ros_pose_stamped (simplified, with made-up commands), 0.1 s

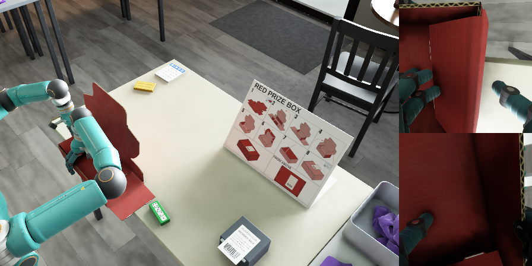R 461 7 828, -14 4 -99, -97 18 14, 89, tips 0 -53 148, 12 54 147, -12 53 147. L 503 109 849, 0 -26 -97, 1 97 -26, 72, tips 0 44 146, 12 -51 147, -12 -41 146. Base. Camera 163 -921 1913, 49 50 -72, 73 -68 2
right_pose: {position: {x: 0.4614, y: 0.0067, z: 0.8281}, orientation: {x: 0.637, y: -0.768, z: -0.059, w: 0.041}}
right_gripper: {position: 0.0889}
right_thumb: {thumb_x: 0.0000, thumb_y: -0.0526, thumb_z: 0.1476}
right_index: {index_x: 0.0115, index_y: 0.0537, index_z: 0.1469}
right_middle: {middle_x: -0.0115, middle_y: 0.0532, middle_z: 0.1468}
left_pose: {position: {x: 0.5032, y: 0.1085, z: 0.8491}, orientation: {x: 0.007, y: 0.991, z: -0.130, w: 0.001}}
left_gripper: {position: 0.0723}
left_thumb: {thumb_x: 0.0000, thumb_y: 0.0437, thumb_z: 0.1456}
left_index: {index_x: 0.0115, index_y: -0.0507, index_z: 0.1471}
left_middle: {middle_x: -0.0115, middle_y: -0.0408, middle_z: 0.1463}
base: {forward: 0.0000, left: 0.0000, turn_left: 0.000}

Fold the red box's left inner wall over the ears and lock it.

right_pose: {position: {x: 0.4589, y: 0.0047, z: 0.8139}, orientation: {x: 0.634, y: -0.767, z: -0.078, w: 0.063}}
right_gripper: {position: 0.0858}
right_thumb: {thumb_x: 0.0000, thumb_y: -0.0501, thumb_z: 0.1487}
right_index: {index_x: 0.0115, index_y: 0.0537, index_z: 0.1468}
right_middle: {middle_x: -0.0115, middle_y: 0.0522, middle_z: 0.1469}
left_pose: {position: {x: 0.5046, y: 0.1088, z: 0.8434}, orientation: {x: 0.007, y: 0.997, z: -0.077, w: 0.000}}
left_gripper: {position: 0.0638}
left_thumb: {thumb_x: 0.0000, thumb_y: 0.0391, thumb_z: 0.1456}
left_index: {index_x: 0.0115, index_y: -0.0462, index_z: 0.1471}
left_middle: {middle_x: -0.0115, middle_y: -0.0353, middle_z: 0.1463}
